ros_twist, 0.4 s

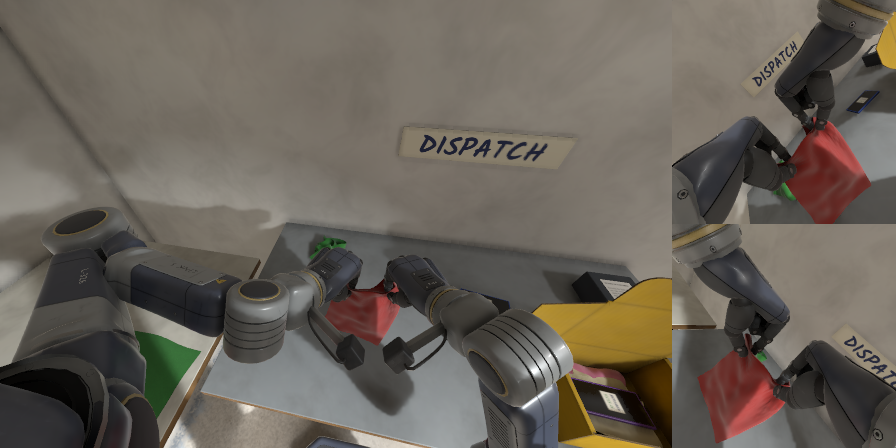R 388 -42 279, 32 17 -93, 82 43 37, 0, tips 15 38 125, 16 53 126, 6 45 62, -10 43 56, -22 42 51. L 385 34 278, 34 -14 -93, -83 41 -37, 0, tips 17 -34 124, 17 -50 125, 7 -45 63, -10 -42 56, -22 -42 51. Base. Head 10 42. Camera 115 15 685, 73 13 -67, 17 -98 0

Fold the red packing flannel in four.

right_twist: {linear: {x: 0.033, y: 0.001, z: -0.011}, angular: {x: 0.00, y: 0.02, z: 0.00}}
right_gripper: {position: 0.000}
right_thumb: {thumb_x: 0.000, thumb_y: 0.000, thumb_z: 0.000}
right_index: {index_x: 0.000, index_y: 0.000, index_z: 0.000}
right_middle: {middle_x: 0.000, middle_y: 0.000, middle_z: 0.000}
right_ring: {ring_x: 0.000, ring_y: 0.000, ring_z: 0.000}
right_little: {little_x: 0.000, little_y: 0.000, little_z: 0.000}
left_twist: {linear: {x: 0.035, y: -0.003, z: -0.020}, angular: {x: 0.00, y: 0.02, z: 0.00}}
left_gripper: {position: 0.000}
left_thumb: {thumb_x: 0.000, thumb_y: 0.000, thumb_z: 0.000}
left_index: {index_x: 0.000, index_y: 0.000, index_z: 0.000}
left_middle: {middle_x: 0.000, middle_y: 0.000, middle_z: 0.000}
left_ring: {ring_x: 0.000, ring_y: 0.000, ring_z: 0.000}
left_little: {little_x: 0.000, little_y: 0.000, little_z: 0.000}
cmd_vel: {linear: {x: 0.000, y: 0.000}, angular: {z: 0.000}}
head: {pan: 0.00, tilt: 0.00}
